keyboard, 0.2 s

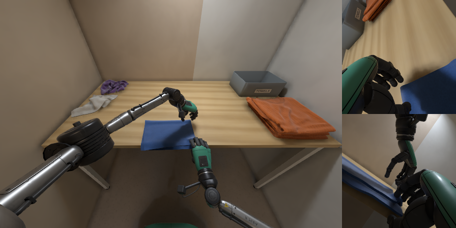R 106 498 318, -7 59 81, -5 -81 59, 33, tips 15 22 124, 21 71 125, 4 70 125, -13 71 122, -27 74 109. L 97 455 473, -5 98 17, -96 0 -26, 38, tips 15 -20 124, 21 -73 125, 4 -73 125, -13 -74 122, -28 -75 109. Base. Head 0 34. Camera 507, 0 66 75, 100 0 0

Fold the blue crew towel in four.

R> a3 r1 w7 k1 x14 thumb 1 14 -4 index -1 -6 -1 middle 0 -3 -1 ring 0 -3 0 little 0 -4 0
